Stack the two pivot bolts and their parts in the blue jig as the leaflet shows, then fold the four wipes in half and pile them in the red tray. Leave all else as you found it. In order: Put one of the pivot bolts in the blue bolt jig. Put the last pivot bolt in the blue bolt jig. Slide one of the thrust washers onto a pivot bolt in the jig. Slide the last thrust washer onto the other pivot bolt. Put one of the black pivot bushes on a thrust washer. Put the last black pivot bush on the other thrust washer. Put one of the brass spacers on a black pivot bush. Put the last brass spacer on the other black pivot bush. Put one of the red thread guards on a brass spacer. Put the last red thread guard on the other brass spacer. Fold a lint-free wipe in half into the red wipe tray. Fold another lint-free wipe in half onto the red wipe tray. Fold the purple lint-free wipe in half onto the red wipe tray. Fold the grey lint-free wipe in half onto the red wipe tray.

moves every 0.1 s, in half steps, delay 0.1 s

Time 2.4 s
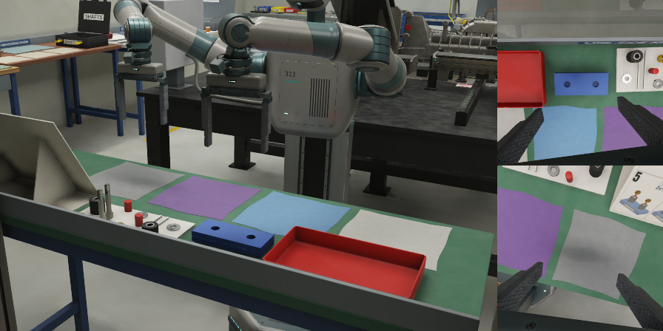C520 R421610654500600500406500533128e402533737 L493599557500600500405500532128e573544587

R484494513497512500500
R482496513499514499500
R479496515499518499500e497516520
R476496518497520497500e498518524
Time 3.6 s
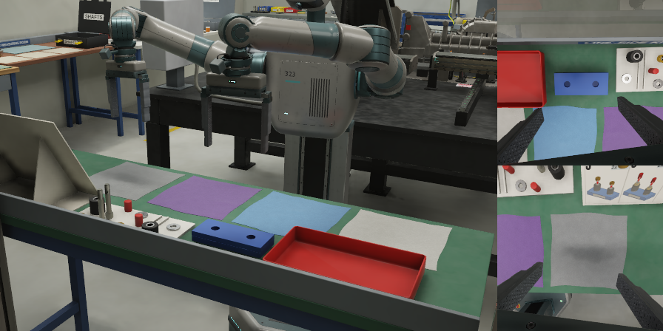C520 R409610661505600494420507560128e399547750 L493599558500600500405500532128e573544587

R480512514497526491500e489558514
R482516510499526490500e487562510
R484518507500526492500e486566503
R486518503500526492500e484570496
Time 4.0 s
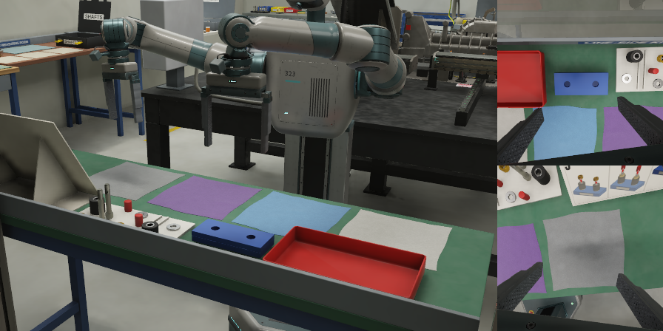C520 R406612663508599491430512571128e398556754 L493599558500600500405500532128e573544587

R489518497500524492500e483574489
R492518491501522490500e482576482
R497520486501520490500e480576472
R500518480501520490500e480570463
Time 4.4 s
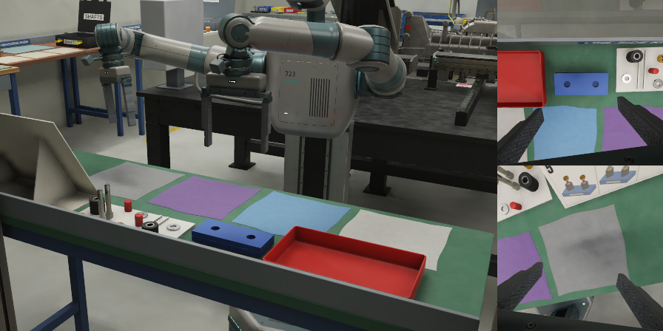C520 R403615663512599490441516579128e396565753 L493599558500600500405500532128e573544587

R504518473503518492500e482568456
R510516468503516492500e483562449
R514516460503512492500e482560442
R521514453503510492500e483552435 Le494502503
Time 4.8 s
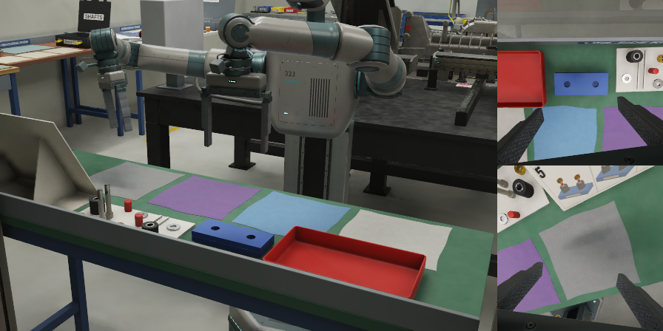C520 R403619659517598489450518585128e393575748 L493599558500600500405500532128e573544587

R529512446504506493500e482548428
R536508439503502494500e483536421
R544504431503498494500e485528411
R547502428503496497500e488518411
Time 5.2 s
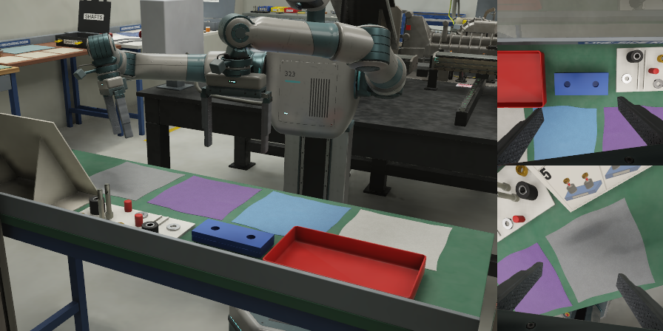C520 R406621651521597490455518587128e391583738 L493599558500600500405500532128e573543587

R550500428501494499500e492512404 L504498501
R553496428503492500500e493504408
R556494431501492501500e496496411
R556490434501490504500e499486411
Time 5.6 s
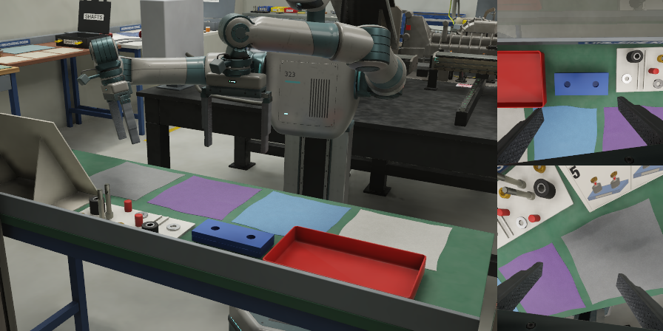C520 R413622640522597493453517586128e389585725 L493599557500600500405500532128e573543587

R553486437503490506500e502482411
R548480441503492509500e503472412
R547478445503492509500e506470418
R543476449503492511500e509464424 Le493502501
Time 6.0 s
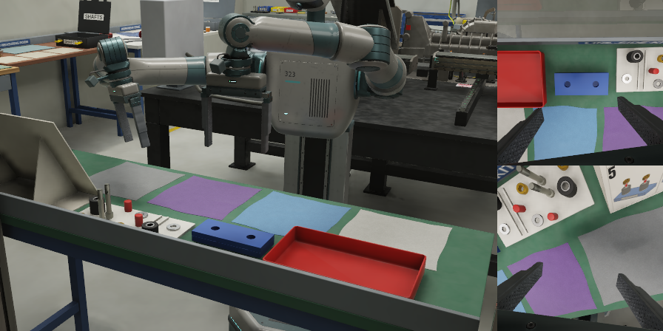C520 R421620630520598496448515584128e389582711 L493599557500600500405500532128e573543587

R540476455503492511500e512460427
R536474459501494513500e512458438
R531474463501496513500e513460442
R527474468501496513500e514458446
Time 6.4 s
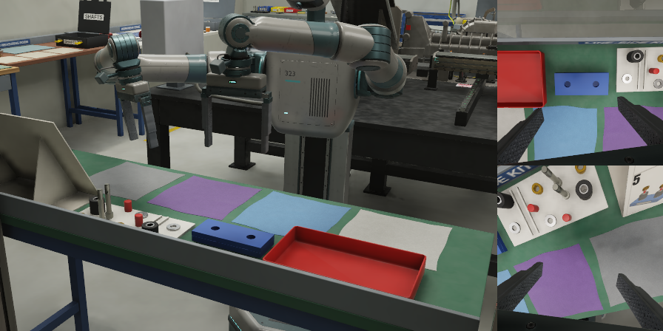C520 R427617622515599498444510582128e391576700 L493599557500600500405500532128e573543587

R526474472501496513500e514458452
R523474475501498513500e514458458
R519476479500498511500e513464465
R516478482500498511500e513466468
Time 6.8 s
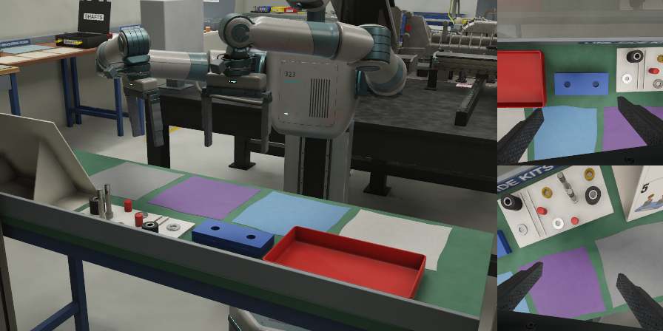C520 R431613617508600499442505581128e393569693 L493599557500600500405500532128e573543587

R513480485501498510500e511472472
R511484489500500508500e511474475
R510486490501500507500e510478479
R507488493500500506500e509482483
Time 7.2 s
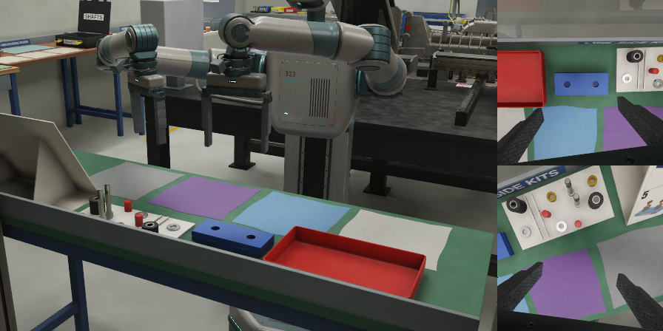C520 R433611614503600500441502581128e395564688 L493599557500600500405500532128e573543587

Re506488489
R504494499
hold
hold
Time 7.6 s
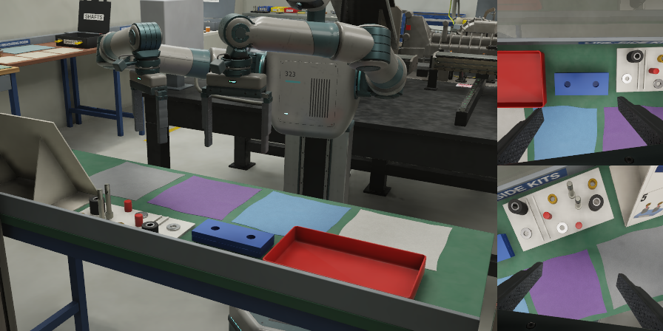C520 R434609613500600500441500581128e396562687 L493599557500600500405500532128e573543587

hold
hold
R504496501
R506494503
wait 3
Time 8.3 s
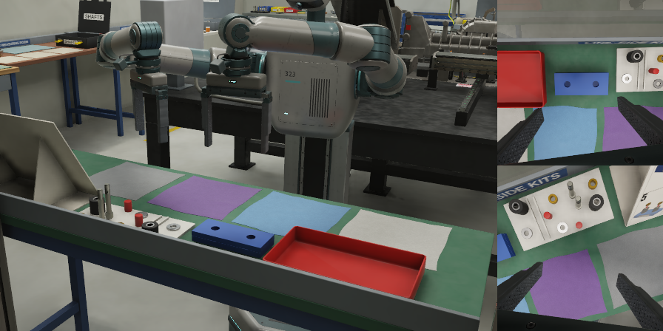C520 R434609614500600500441500581128e396562687 L493599557500600500405500532128e573543587

hold
R499500496500500500460 L510500507499502501500
R492502489500502500460 L520500514496506504500
R480506477500502500460 L535504527491512506500
R469508466500504500460 L552506538489516508500
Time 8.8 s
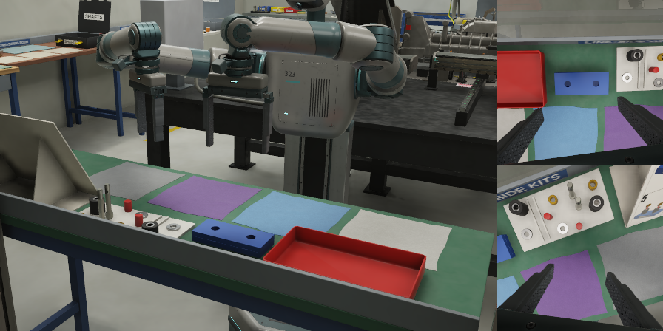C520 R433609612500600500441500581088e396562686 L494599558499600499406500534128e575543586

R459512456500504500460 L566510550486522511500
R451516447499504501482 L577510558483524514500
R447518443500504503500 L583512567483528514500
R445518442500506503500 L586512570480528514500
